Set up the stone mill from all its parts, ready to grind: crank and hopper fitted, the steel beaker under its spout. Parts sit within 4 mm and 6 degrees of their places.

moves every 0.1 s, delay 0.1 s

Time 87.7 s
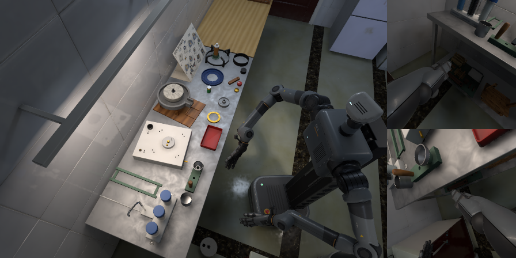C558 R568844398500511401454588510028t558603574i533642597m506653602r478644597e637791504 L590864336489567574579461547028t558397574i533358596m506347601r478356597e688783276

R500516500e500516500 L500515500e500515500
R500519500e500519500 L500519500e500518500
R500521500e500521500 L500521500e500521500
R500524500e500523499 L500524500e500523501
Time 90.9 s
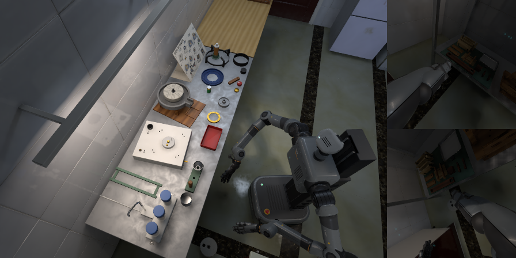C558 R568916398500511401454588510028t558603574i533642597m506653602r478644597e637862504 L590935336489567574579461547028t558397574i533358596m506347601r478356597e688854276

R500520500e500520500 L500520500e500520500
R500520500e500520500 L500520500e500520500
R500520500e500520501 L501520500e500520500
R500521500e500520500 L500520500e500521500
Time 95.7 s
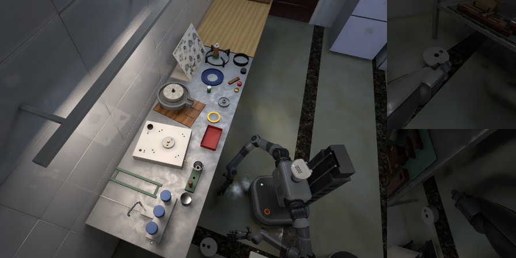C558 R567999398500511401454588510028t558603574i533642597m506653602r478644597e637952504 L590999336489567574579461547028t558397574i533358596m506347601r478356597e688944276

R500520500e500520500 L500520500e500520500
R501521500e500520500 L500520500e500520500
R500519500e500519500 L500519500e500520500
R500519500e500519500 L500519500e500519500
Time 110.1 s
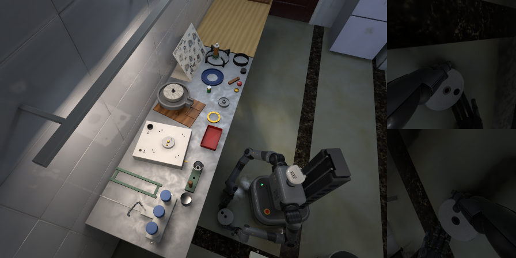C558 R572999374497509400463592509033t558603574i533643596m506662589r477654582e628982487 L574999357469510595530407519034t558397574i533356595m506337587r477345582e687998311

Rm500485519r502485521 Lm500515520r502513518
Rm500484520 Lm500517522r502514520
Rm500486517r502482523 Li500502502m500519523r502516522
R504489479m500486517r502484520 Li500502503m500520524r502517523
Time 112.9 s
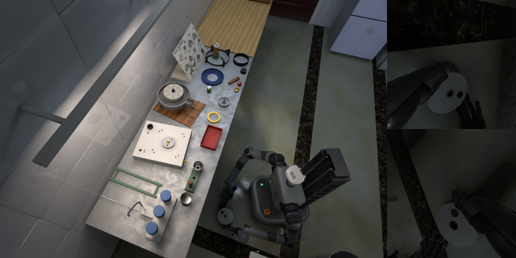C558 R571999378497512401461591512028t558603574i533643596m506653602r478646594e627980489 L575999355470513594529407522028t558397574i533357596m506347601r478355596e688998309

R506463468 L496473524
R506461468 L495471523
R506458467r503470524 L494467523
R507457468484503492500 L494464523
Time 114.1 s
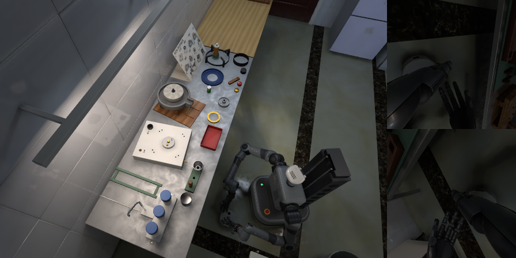C558 R569999367494499400468595501025t558603574i533643596m506647608r479639602e616965492 L570999359473500596532406508027t558397574i533357596m506350605r479363604e681996304

R497468498m500506493 L496468498501501500500m500497497r499494494
R497470498m500503496 L497469498m500499498r499495495
R497471498 L497471498m500500499
R497473498m500499500 L497474498500501501500m500501500
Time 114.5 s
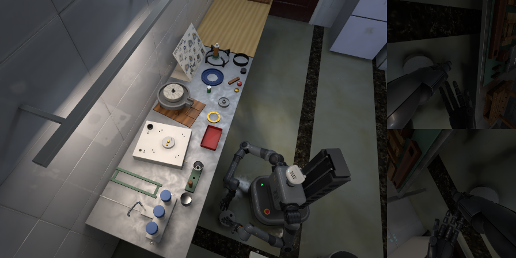C558 R568988367493499400468595501027t558603574i533643596m506650606r478644597e614959493 L569987358474499596531405508027t557397574i533357596m506349605r478356597e675994301

R497476498500501500500m500503496 L497476499m500501500
R498479499 L497479499500501500500m500501500
R498482499 L498482499m500495494
R498485499 L499485499
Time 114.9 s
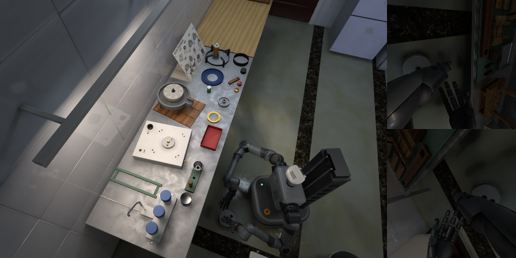C558 R567978366492499400468595501026t558603574i533643596m506649606r478644597e611955493 L568978358475499597532406507025t557397574i533357596m506353609r478356597e670993299

R499490499 L499490499
R499494500 L499494500
R500497500 L499497500m500501500
hold
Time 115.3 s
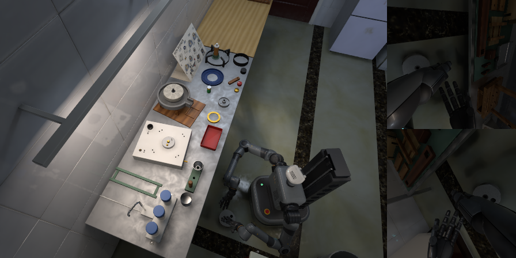C558 R566976366492499400468595501026t558603574i533643596m506650606r478644597e611953493 L567975357475499597532406507027t557397574i533357596m506350606r478356597e668992299

Rm500499500
Rm500503496 Lm500494493
Rm500504495
Re505515498 Lm500494493
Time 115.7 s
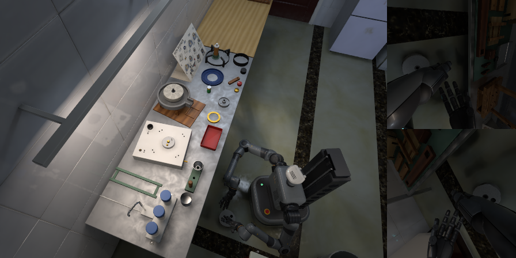C558 R566975366492499400468595501026t558603574i533643596m506649607r478644597e611953493 L567975357475499597532406507027t557397574i533357596m506350606r478356597e668992299

Re511532494
R499500501e514539490 Lm500501500
Re516539487
Rm500499500e517539484
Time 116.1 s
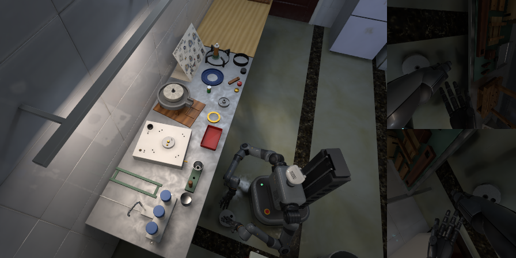C558 R566975366493499400468595501027t558603574i533643596m506650605r478644597e617969489 L567975357475499597532406507026t557397574i533357596m506352608r478356597e669992299

R499501501499501500500m500503496e518538481 Lm500495494
Re520536478
Re519532475 Lm500494493
R500500500e512520483
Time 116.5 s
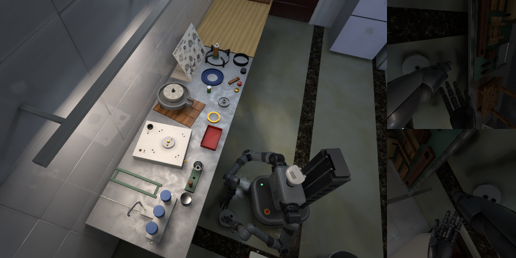C558 R566975366493498400467595501026t558603574i533643596m506649606r478644597e625984480 L567975357475499597532406507027t557397574i533357596m506351606r478356597e668992298

Re504507493
Rm500499500 Lm500501500
Rm500503496
Rm500504495
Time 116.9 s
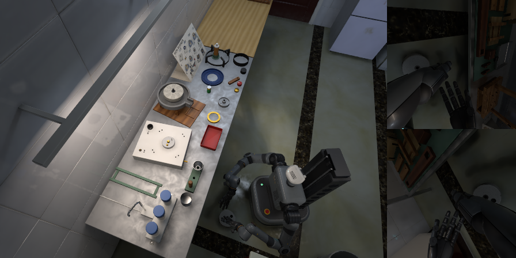C558 R566975366492498400467595501025t558603574i533643596m506648608r478644597e626986479 L567975357475499597532406507026t557397574i533357596m506352608r478356597e668992298

R500501501501499500500 L501501499499501500500m500495493
R500506503504497500500 L501506497496503500500
R500512505508494501500 L502512495493505500500
R500518508511489503500m500499500 L503518492489508501500
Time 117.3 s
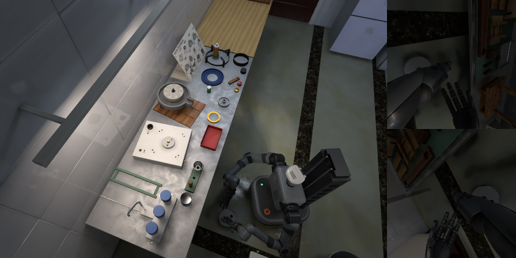C558 R566979367497504400467594505027t558603574i533643596m506650605r478644597e625984480 L568978356479505598532406511027t557397574i533357596m506351606r478356597e668991297

R500522508514486504500m500503496 L503523491485510502500
R500527509516485506500 L503526491483511503500
R501528508517484508500 L504528492483512504500m500501500
R501528507516484509500 L504528493483512505500m500497496
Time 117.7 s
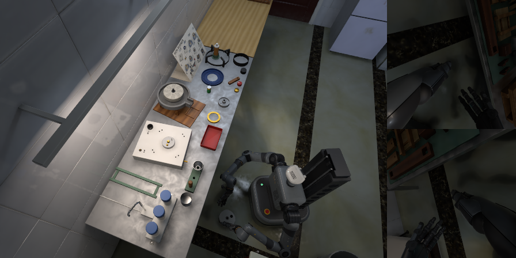C558 R567991371518528406456588517026t558603574i533643596m506649606r478644597e620979481 L570990352495527596540412527026t557397574i533357596m506351606r478356597e666987292

R501528506515484510500e491492497 L505529494483512506500
R501530505515484511500m500499500e492494496 L505529495483512507500
R502530503514484512500m500503496 L505529496484511509500
R502529503513484513500 L504529497485511510500
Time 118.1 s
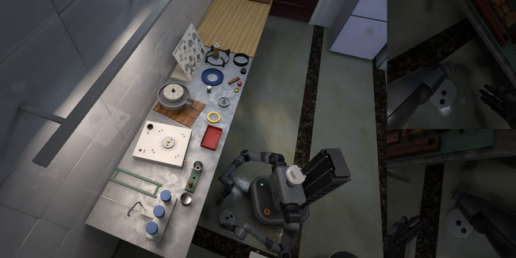C558 R568999374533551421437574522025t558603574i533643596m506648608r478644597e616976480 L573999349507551586554426539027t558397574i533357596m506350606r478356597e667983288

R503529502511485515500 L505530498485512511500
R503530501510485516500 L505530499486512512500
R503530501509485516500 L505530500487511512500m500501500
R503531500507485517500 L505531501488511513500m500497496
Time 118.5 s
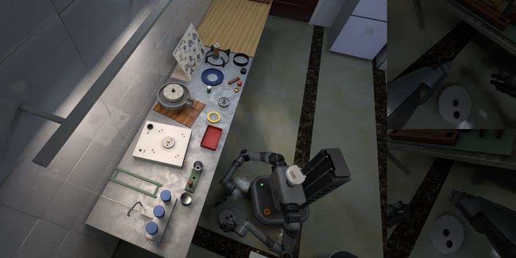C558 R569999375535570438417554514026t558603574i533643596m506649606r478644597e615974480 L575999348511570571573446541026t557397574i533357596m506351606r478356597e671983287

R504532499505485517500e506506501 L505532502489511514500m500496495
R505531498504485518500e508508501 L506533502490511515500
R505532497503485518500 L506533503491511516500
R505532497501485518500 L505532504493510516500
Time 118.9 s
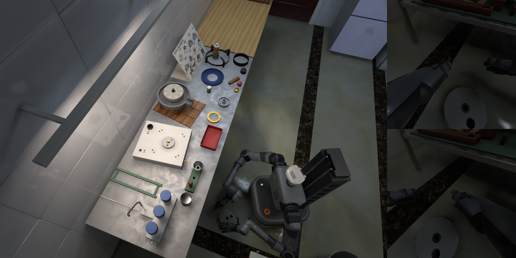C558 R571999375528582451405529495026t558603574i533643596m506650606r478644597e618977481 L577999349506582557590471533027t558397574i533357596m506350606r478356597e678984288

R505531497500486517500 L505531504494509515500m500501500
R505528497499488514500 L505528504495508513500m500497496
R504524496498491511500 L504525505497507511500
R502519497498494508500 L503520504498505508500
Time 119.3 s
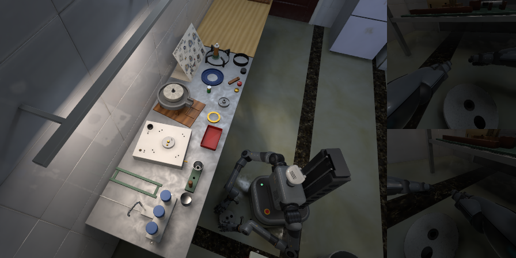C558 R573999374518587454403508476026t558603574i533643596m506650606r478644597e621980481 L578999351496586550597492522026t558397574i533357596m506351607r478356597e684987293

R501513498499496505500 L502513502499503505500e502501501
R501507499 L501507501e499498497
L500502500
Lm500501500
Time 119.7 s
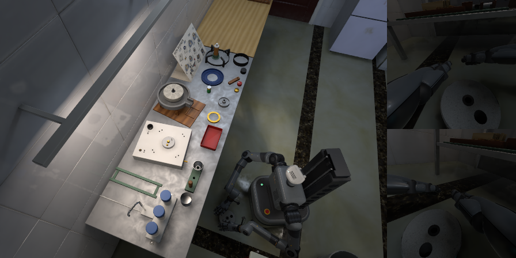C558 R573999373516587454404503472026t558603574i533643596m506650606r478644597e621981480 L579999351494587549598496520027t558397574i533357596m506350606r478356597e685987293

Lm500497496
hold
hold
Lt508504502i500501501
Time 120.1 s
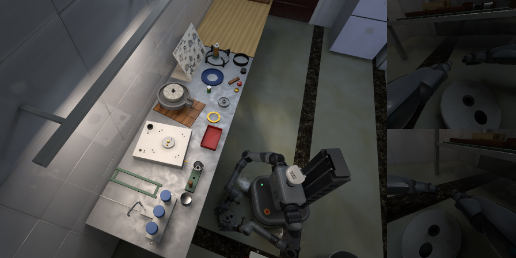C558 R573999373516587454404503473026t558603574i533643596m506650606r478644597e621981480 L579999351494587550598496520026t558397574i533357596m506351606r478356597e685987293

Lt526529515i499504504m500500499r500501501
Lt524568533i499509508m500508501r501505504
Lt492601540m500515501r501507504
Rm500499500 Lt444610524i499509506m500515500r501511505
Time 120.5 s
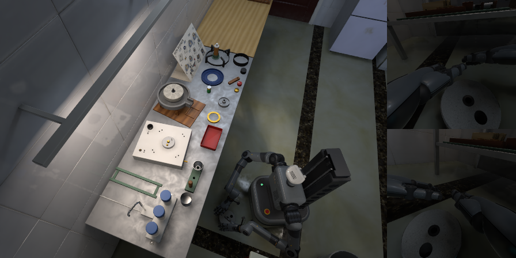C558 R573999373516587454404504473026t558603574i533643596m506650606r478644597e621981480 L579999351494587549598496520076t583455605i532365603m506359610r479361601e685987293

Rm500503496 Lt441578505m500509498
Rm500504495 Lt459542491
Lt485518489r500502500
Lt490508494r500501500
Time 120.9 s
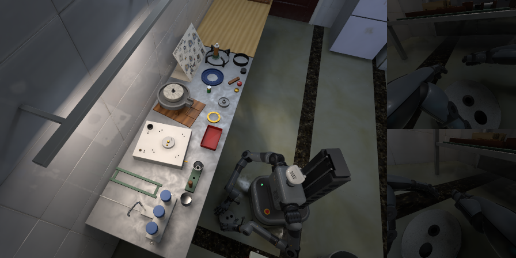C558 R573999373516587454404504473026t558603574i533643596m506649606r478644597e621981480 L579999351494587550598496520096t524533609i532370606m506368608r479369604e685987293

hold
Rt507496502i500499501
Rt526470515i499496504m500501497r500499501 Lt498501499
Rt523432534i499491508m500492502r500495503
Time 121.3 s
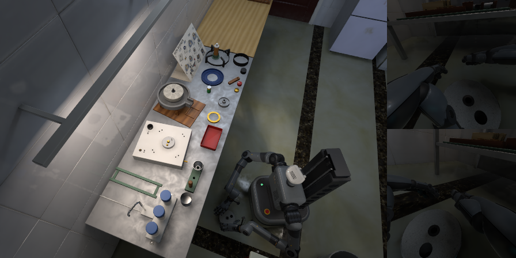C558 R573999373516587454404504473031t567597577i533641598m506650606r478644597e621981480 L579999351494587550598496520096t518537606i532370606m506368608r479369604e685987293

Rt492398540i499489508m500483503r501490506
Rt443390524i499491506m500482502r501490505
Rt440421505m500494497r501495502
Rt459456490m500497498r500496501
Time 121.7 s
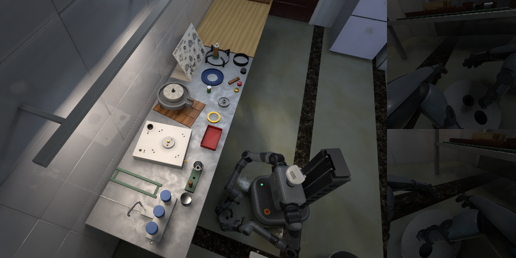C558 R573999373516587454404503473096t537481618i532630606m506632609r479633603e621981480 L579999351494587550598496520096t517537606i532370606m506368608r479369604e685987293

Rt481482488
Rt490489490
hold
hold
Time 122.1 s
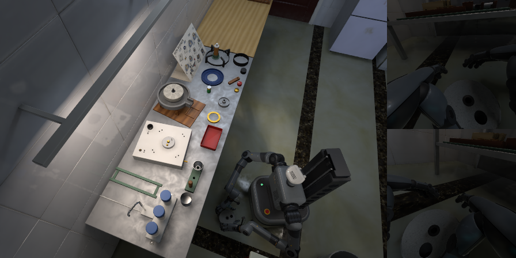C558 R573999373516587454404504473096t518464607i532630606m506631608r479631604e621981480 L579999351494587550598496520096t517537606i532370606m506368608r479369604e685987293

R500504503501495500500t499499499 L502504498499502499500
R500509505503490499500 L503509495497504498500
R499515505504491499500 L503516495497504498500
R499521504503493500500 L502522497497503499500
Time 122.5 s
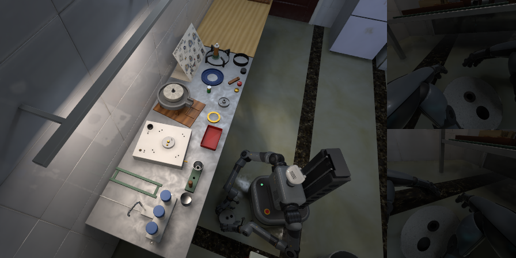C558 R573999375521589459407506463096t517463606i532630606m506631608r479631604e617977480 L580999349498588547599494516096t517537606i532370606m506368608r479369604e683986291

R500522502 L501523499499502499500
R500520500 L501520501
R501516498 L500515502
R501511499 L500511502
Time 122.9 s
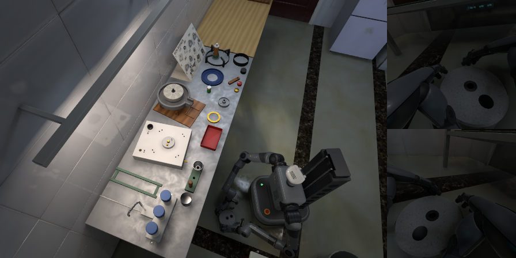C558 R573999376523589460408506460096t517463606i532630606m506631608r479631604e616978476 L580999350499589546599494514096t517537606i532370606m506368608r479369604e682989294

R501505499 L500506501
hold
hold
Rt500503502i500497503m500497503r500497503 Lt500497502i500503503m500504503r500503503
